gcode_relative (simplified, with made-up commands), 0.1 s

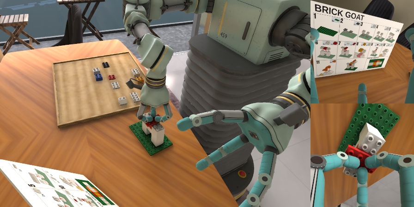R 467 82 840, 0 0 -100, -99 -10 0, 11, tips 0 -13 131, 12 7 132, -11 6 132. L 538 398 1050, 92 -2 -38, 30 -57 76, 142, tips 0 82 147, 71 -41 147, -71 -41 147. Base. Camera 718 524 1345, -38 -66 -65, -88 47 4

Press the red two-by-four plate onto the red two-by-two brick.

T1 G91 G1 X0.0 Y0.0 Z0.0 A0.0 B0.0 C0.0 S11.8
